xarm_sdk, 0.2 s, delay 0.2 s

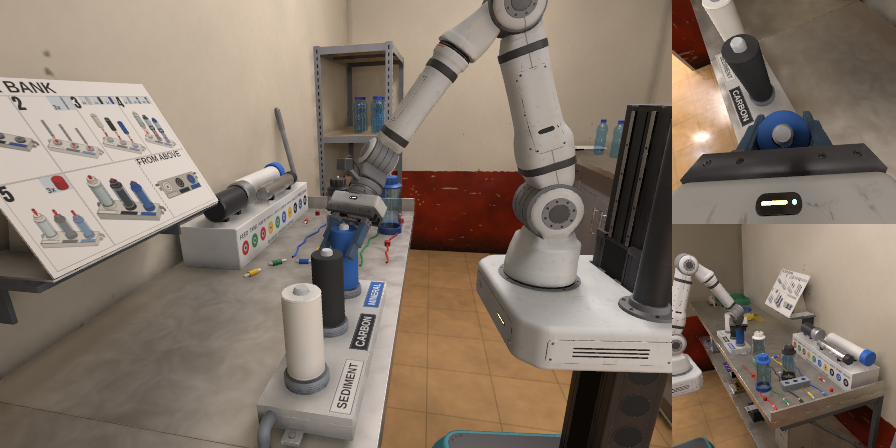R 499 128 136, 37 60 -71, 86 -52 0, 53. Base. Camera 431 832 413, 9 -95 -30, -100 -9 -3
arm.set_servo_cartesian([499.2, 128.3, 136.3, 179.9, -44.9, 59.0])
arm.set_gripper_position(413)
base.move(0.0, 0.0, 0.0)

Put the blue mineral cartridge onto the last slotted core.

arm.set_servo_cartesian([499.2, 128.0, 133.3, 179.9, -44.9, 59.4])
arm.set_gripper_position(599)
base.move(-0.1, 0.0, 0.0)
